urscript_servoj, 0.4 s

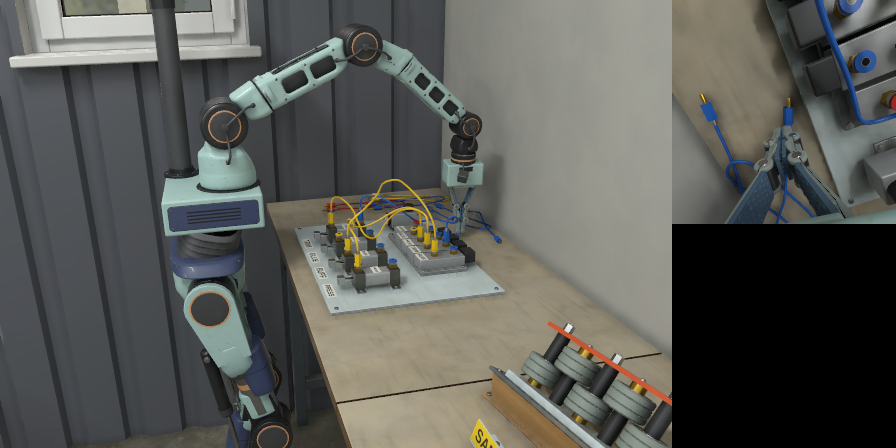R joints -2 59 3 73 0 48 101, 639 55 882, 0 5 -100, -99 13 0, 0. Torso joints 437. Base. Camera -4 -1430 1454, 19 92 -33, 98 -21 -3
servoj([-0.0328, 1.0269, 0.0578, 1.2750, 0.0040, 0.8334, 1.7612])
rq_move(255)
set_torso([0.437])
set_base([0.000, 0.000, 0.0000])

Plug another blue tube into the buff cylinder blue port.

servoj([0.1403, 0.9092, 0.1749, 1.2902, 0.0638, 0.9592, 1.5069])
rq_move(203)
set_base([0.000, 0.000, 0.0002])
